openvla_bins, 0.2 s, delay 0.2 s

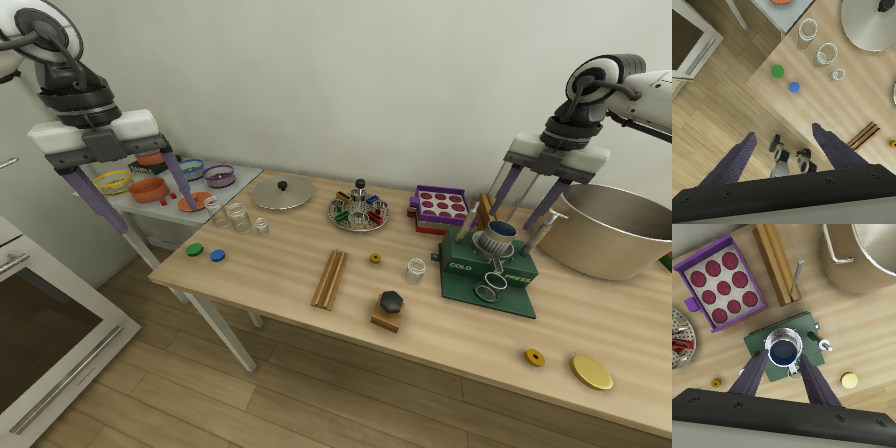R 391 -18 500, 0 75 66, 70 48 -54, 58. L -332 -20 418, 0 75 66, 82 -38 43, 103. Base. Head 0 41. Camera 498, 0 -75 -66

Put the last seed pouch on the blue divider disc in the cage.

141 109 107 127 126 126 115 128 128 128 128 128 128 204 128 128 128 128 128
